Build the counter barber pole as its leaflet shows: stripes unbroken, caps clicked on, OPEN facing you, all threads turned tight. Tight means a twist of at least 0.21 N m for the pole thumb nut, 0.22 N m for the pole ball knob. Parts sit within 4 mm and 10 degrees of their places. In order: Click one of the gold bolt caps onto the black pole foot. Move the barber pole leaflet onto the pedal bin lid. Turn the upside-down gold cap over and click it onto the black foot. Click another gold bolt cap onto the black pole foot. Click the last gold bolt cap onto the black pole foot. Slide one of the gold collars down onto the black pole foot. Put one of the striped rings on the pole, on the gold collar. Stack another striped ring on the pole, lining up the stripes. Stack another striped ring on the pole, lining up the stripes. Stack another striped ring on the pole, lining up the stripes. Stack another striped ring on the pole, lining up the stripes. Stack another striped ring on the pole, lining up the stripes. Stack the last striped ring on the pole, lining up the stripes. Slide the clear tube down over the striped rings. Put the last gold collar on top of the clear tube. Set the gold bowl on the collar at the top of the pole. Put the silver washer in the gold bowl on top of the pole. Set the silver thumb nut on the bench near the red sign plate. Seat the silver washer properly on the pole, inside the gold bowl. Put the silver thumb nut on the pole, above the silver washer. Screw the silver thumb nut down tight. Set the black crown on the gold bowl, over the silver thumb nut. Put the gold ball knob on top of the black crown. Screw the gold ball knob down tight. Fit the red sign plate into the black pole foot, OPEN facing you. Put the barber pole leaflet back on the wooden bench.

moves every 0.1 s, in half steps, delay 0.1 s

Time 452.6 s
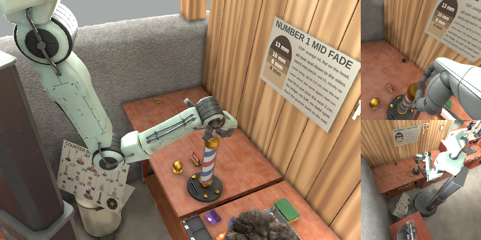C540 R542693450487598516577500564013t522533628i523577631m508553581r487550572e452674408

R500508500
hold
hold
R500502500i500499500
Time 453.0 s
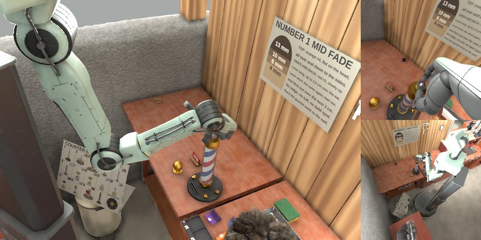C540 R542695450487598516577499564013t522533629i523577630m508553581r487550572e452674408

Rt500500501i500499500
Rt500499500i500501500
hold
Rt500498500i500501500
Rt500498500i500502500
R499500501497500500500t500498500
R499498501492500494500i500502500m500500502r500500502
R499494501486500488500t500501500i500502500m500500505r500499504
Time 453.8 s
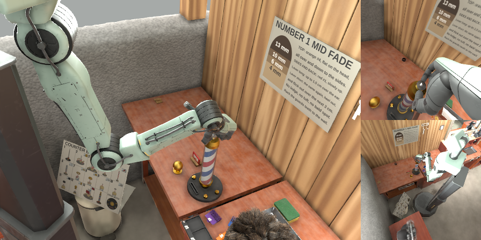C540 R542695450488598514577500564017t522530628i523579630m508553582r487550573e451675408

R499494501484500485500t500502500m500500506r500499505
R500496503484500485500m500500505r500499504
R500496503486498488500r500499503
R494498508492500494500
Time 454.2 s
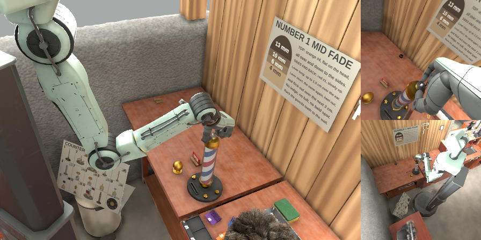C540 R543694450498600502577500564016t522531629i523581630m508552588r487549578e448675409

R484500518r500500501
R476500512
R469500490500498500500m500500501
R479500481500496500500
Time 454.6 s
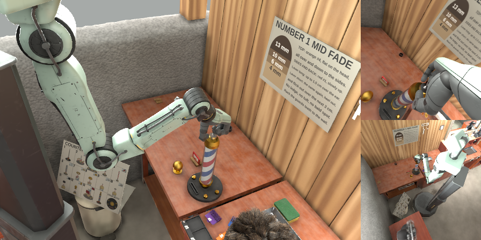C540 R540694452500600500577500564016t522531628i523581630m508552589r487548579e445676409

R506502486
R523504487
R529502478500498500500i499495499
R519500471i499495499
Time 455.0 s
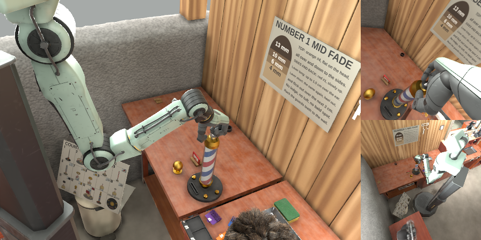C540 R540694449500600500575500566017t522531628i523584631m508552590r487548580e446675409

R505500468
R513500488500498500500i500494498
R539500527
R538500541500498500500
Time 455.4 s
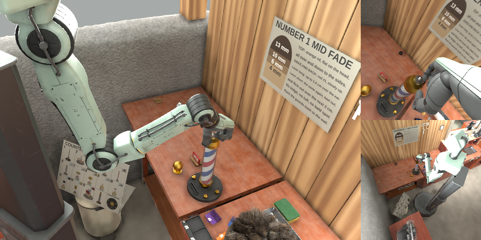C540 R544694446500600500574500567015t522531628i523579630m508552590r487548580e451674409

R509500524500498500500i500501500
R483500514501498499500i500503501
R471500519501498499500
R474500530500498500500t506501500
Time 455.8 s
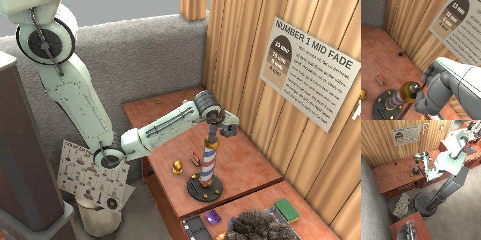C540 R547694450500600500573500568016t518531629i523580630m508552590r487548580e452674410

R487502542500498500500t508502499
R485502525500498500500t508504498
R467502485500498500500t504506497
R469504461t501503498
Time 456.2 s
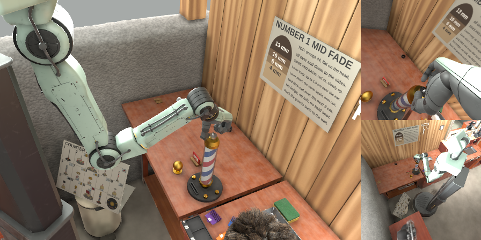C540 R541694454500600500572500570017t525530629i523581630m508552590r487548580e449675410

R495500472500498500500t498500500
R516502485t497498501
R526504481i499497499
R524504473500498503500i499495499
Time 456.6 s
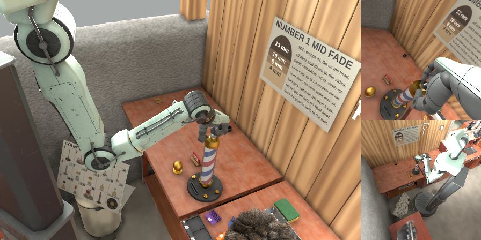C540 R539694450501600500570499571017t524533628i523585631m508552590r487548580e446675409

R510502466
R513500488500498500500i500495499
R534498528
R534498545500498500500
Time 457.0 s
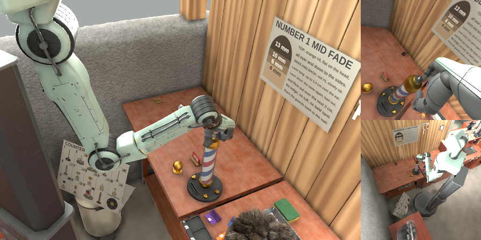C540 R544694445500600500569500572016t523531629i523581631m508552590r487548580e450675408

R505502526500498500500i500501500
R481502512501498499500t501503499i500502500
R471502516t504503499
R472502529500498500500t506502499
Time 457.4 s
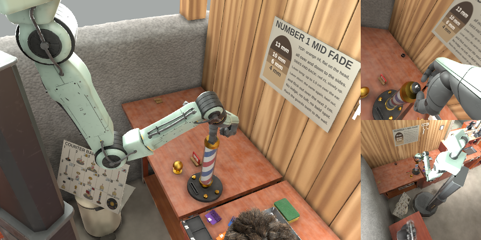C540 R546694450500600500568500573017t517531629i523581630m508552590r487548580e452674410

R483502540500498500500t508503498
R484502524500498500500t508504498
R469502482500498500500t504506497
R470504459t501504498
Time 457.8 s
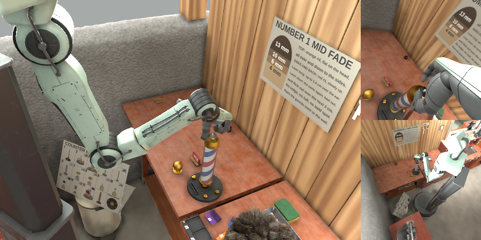C540 R540694454500600500566500575016t525532628i523581630m508552590r487548580e448675409

R495502472500498500500t498500500
R516502485t497498501
R528504480499500501500
R525504474500500503500i500496499
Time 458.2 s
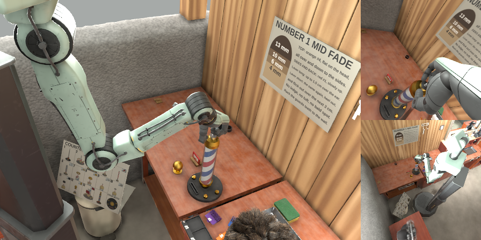C540 R539694450501600500565499576016t524533628i523584631m508552589r487548580e448675409

R513502466500498503500i499495499
R515500486500498500500i500495499
R533498532i500495499
R531498548500498500500i500498500
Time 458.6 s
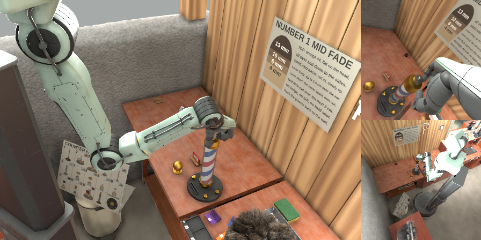C540 R545694446500600500564500577016t523531629i523580630m508552590r487548580e454674409

R503502527i500501500
R480502511501498499500
R470502515501498499500
R471502527500498500500t506501500i500501500
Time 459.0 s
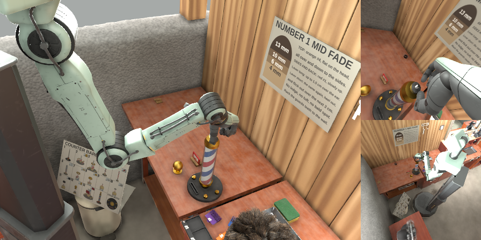C540 R547694450500600500563500578016t517531629i523580630m508552590r487548580e455674410

R480504540500498500500t509502499
R481504523500498500500t509503498
R468502481499498499500t505506496
R475502455t501503498
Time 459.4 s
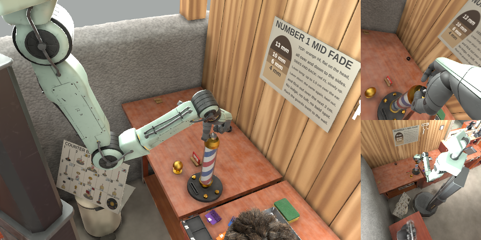C540 R540694454500600500561500579016t525531629i523581630m508552590r487548580e449675409

R498502469500498503500t498500500
R516504485t497499501
R528506483t497499501
R526506476500500500500i500495500
